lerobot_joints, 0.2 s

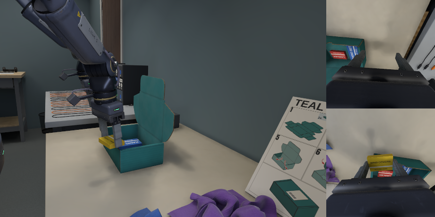R joints 2 39 27 104 -50 51 38, 473 -92 109, 13 3 -99, -26 97 0, 69. L joints -41 32 -46 107 4 40 -2, 475 199 147, 17 0 -98, 0 100 0, 91. Torso joints 509. Base. Camera 321 -686 350, 47 85 -23, 88 -47 4
{"right_j1.pos": 2.5, "right_j2.pos": 39.4, "right_j3.pos": 26.8, "right_j4.pos": 103.8, "right_j5.pos": -49.7, "right_j6.pos": 50.6, "right_j7.pos": 38.5, "right_grip.pos": 62, "left_j1.pos": -40.6, "left_j2.pos": 32.0, "left_j3.pos": -45.7, "left_j4.pos": 106.5, "left_j5.pos": 3.5, "left_j6.pos": 39.6, "left_j7.pos": -2.4, "left_grip.pos": 82, "t1.pos": 509.3, "forward.pos": 0.0, "left.pos": 0.0, "turn_left.pos": 0.0}

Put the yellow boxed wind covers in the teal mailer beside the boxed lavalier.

{"right_j1.pos": -4.0, "right_j2.pos": 45.8, "right_j3.pos": 24.0, "right_j4.pos": 91.7, "right_j5.pos": -48.2, "right_j6.pos": 55.6, "right_j7.pos": 46.1, "right_grip.pos": 60, "left_j1.pos": -40.6, "left_j2.pos": 32.0, "left_j3.pos": -45.7, "left_j4.pos": 106.5, "left_j5.pos": 3.5, "left_j6.pos": 39.6, "left_j7.pos": -2.4, "left_grip.pos": 82, "t1.pos": 509.3, "forward.pos": -0.1, "left.pos": 0.0, "turn_left.pos": 0.0}
